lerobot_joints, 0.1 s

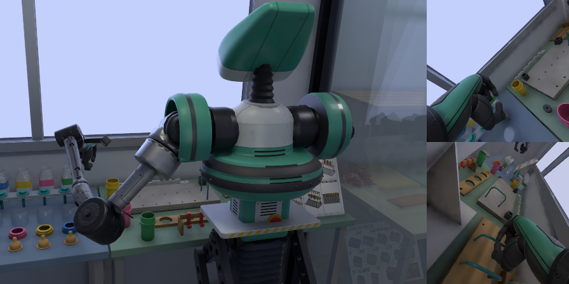R joints 70 47 -75 71 112 -70 -77, 530 -212 89, 0 1 -100, 0 100 1, 0, tips 18 36 106, 19 53 108, 6 44 64, -10 41 57, -22 41 52. L joints -18 40 41 120 75 -66 -26, 415 421 195, 29 -10 -95, -90 31 -31, 6, tips 18 -32 106, 18 -63 108, 7 -43 74, -10 -40 66, -21 -39 60. Torso joints 290. Base. Camera -945 484 724, 89 -33 -31, -32 -94 6
{"right_j1.pos": 69.9, "right_j2.pos": 47.1, "right_j3.pos": -75.0, "right_j4.pos": 70.7, "right_j5.pos": 112.3, "right_j6.pos": -69.9, "right_j7.pos": -77.1, "right_grip.pos": 0, "right_thumb_x.pos": 17.7, "right_thumb_y.pos": 36.4, "right_thumb_z.pos": 105.6, "right_index_x.pos": 19.0, "right_index_y.pos": 52.6, "right_index_z.pos": 107.7, "right_middle_x.pos": 6.4, "right_middle_y.pos": 43.8, "right_middle_z.pos": 64.3, "right_ring_x.pos": -9.7, "right_ring_y.pos": 40.7, "right_ring_z.pos": 57.3, "right_little_x.pos": -21.6, "right_little_y.pos": 41.1, "right_little_z.pos": 52.2, "left_j1.pos": -18.0, "left_j2.pos": 40.5, "left_j3.pos": 41.2, "left_j4.pos": 119.5, "left_j5.pos": 75.2, "left_j6.pos": -66.3, "left_j7.pos": -26.0, "left_grip.pos": 7, "left_thumb_x.pos": 17.6, "left_thumb_y.pos": -31.7, "left_thumb_z.pos": 106.1, "left_index_x.pos": 17.9, "left_index_y.pos": -62.7, "left_index_z.pos": 107.6, "left_middle_x.pos": 6.6, "left_middle_y.pos": -43.5, "left_middle_z.pos": 74.3, "left_ring_x.pos": -10.0, "left_ring_y.pos": -40.4, "left_ring_z.pos": 66.0, "left_little_x.pos": -21.3, "left_little_y.pos": -39.1, "left_little_z.pos": 60.0, "t1.pos": 290.4, "forward.pos": 0.0, "left.pos": 0.0, "turn_left.pos": 0.0}

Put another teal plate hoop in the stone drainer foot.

{"right_j1.pos": 71.1, "right_j2.pos": 47.8, "right_j3.pos": -74.3, "right_j4.pos": 72.1, "right_j5.pos": 112.2, "right_j6.pos": -71.1, "right_j7.pos": -75.5, "right_grip.pos": 0, "right_thumb_x.pos": 18.3, "right_thumb_y.pos": 41.0, "right_thumb_z.pos": 103.6, "right_index_x.pos": 20.0, "right_index_y.pos": 48.2, "right_index_z.pos": 105.3, "right_middle_x.pos": 6.4, "right_middle_y.pos": 44.2, "right_middle_z.pos": 63.6, "right_ring_x.pos": -9.7, "right_ring_y.pos": 41.2, "right_ring_z.pos": 56.6, "right_little_x.pos": -21.3, "right_little_y.pos": 41.3, "right_little_z.pos": 51.5, "left_j1.pos": -18.0, "left_j2.pos": 40.5, "left_j3.pos": 41.3, "left_j4.pos": 119.5, "left_j5.pos": 75.2, "left_j6.pos": -66.3, "left_j7.pos": -26.0, "left_grip.pos": 7, "left_thumb_x.pos": 17.5, "left_thumb_y.pos": -31.3, "left_thumb_z.pos": 106.1, "left_index_x.pos": 17.8, "left_index_y.pos": -61.9, "left_index_z.pos": 107.9, "left_middle_x.pos": 6.6, "left_middle_y.pos": -43.5, "left_middle_z.pos": 74.5, "left_ring_x.pos": -10.0, "left_ring_y.pos": -40.4, "left_ring_z.pos": 66.0, "left_little_x.pos": -21.4, "left_little_y.pos": -39.4, "left_little_z.pos": 59.7, "t1.pos": 290.4, "forward.pos": 0.0, "left.pos": 0.0, "turn_left.pos": 0.0}
